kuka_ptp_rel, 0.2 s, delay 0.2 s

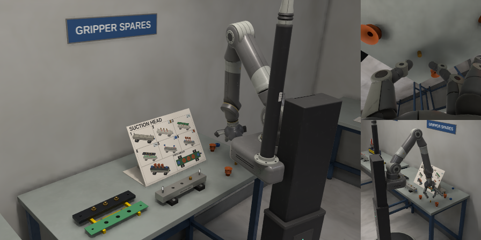R joints -12 35 -17 135 -25 12 41, 421 -92 924, 0 -23 -97, 90 -42 10, 39, tips 0 -32 176, 30 125 157, 0 30 178, -30 125 157. Torso joints 888. Base. Camera -958 1033 1799, 81 -46 -37, -48 -88 3

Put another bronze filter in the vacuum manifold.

PTP_REL {A1 -0.15, A2 2.61, A3 -0.10, A4 -0.80, A5 0.82, A6 -2.01, A7 0.82}
GRIP(23.7)
SET_thumb({thumb_x 0.0, thumb_y 3.5, thumb_z 0.0})
SET_middle({middle_x 0.0, middle_y -3.2, middle_z 0.0})
